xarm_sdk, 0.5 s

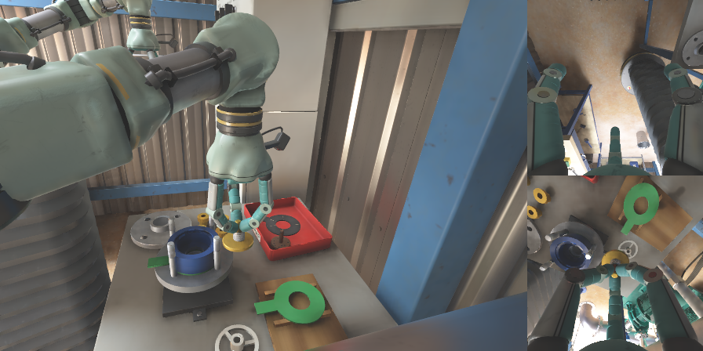R 407 -467 206, 0 0 -100, -29 -96 0, 4, tips 0 -10 145, 8 5 144, -9 5 144. L 438 220 329, 0 0 -100, 21 -98 0, 142, tips 0 82 147, 71 -41 147, -71 -41 147. Base. Camera 235 -782 462, 51 74 -43, 84 -54 5
right.set_servo_cartesian([406.6, -467.0, 206.3, 179.8, -0.1, -17.0])
right.set_gripper_position(22)
right.move_thumb(0.0, -10.1, 144.8)
right.move_index(8.4, 4.7, 144.0)
right.move_middle(-8.7, 4.6, 144.1)
left.set_servo_cartesian([438.5, 220.2, 329.1, -180.0, 0.1, 12.1])
left.set_gripper_position(850)
left.move_thumb(0.0, 82.0, 146.6)
left.move_index(71.1, -41.0, 146.5)
left.move_middle(-71.1, -41.0, 146.5)
base.move(0.0, 0.0, 0.0)

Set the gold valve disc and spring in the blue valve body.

right.set_servo_cartesian([368.4, -368.5, 194.8, 179.9, 0.2, -17.0])
right.set_gripper_position(38)
right.move_thumb(0.0, 6.6, 135.0)
right.move_index(-10.0, -8.0, 129.9)
right.move_middle(12.9, -5.6, 129.2)
left.set_servo_cartesian([438.5, 220.5, 329.1, -180.1, 0.1, 12.1])
base.move(0.1, 0.0, 0.0)
